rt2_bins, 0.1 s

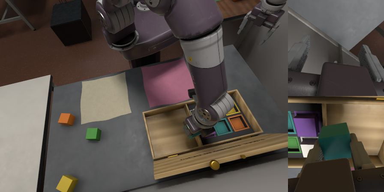R 482 -146 920, -1 -1 -100, -14 -99 1, 50. L 304 326 977, 0 0 -100, -99 -16 0, 94. Base. Camera 530 -333 1475, -44 17 -88, 53 84 -10

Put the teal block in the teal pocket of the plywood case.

0 135 147 128 128 129 120 146 128 128 128 128 128 128 0 128 128 128
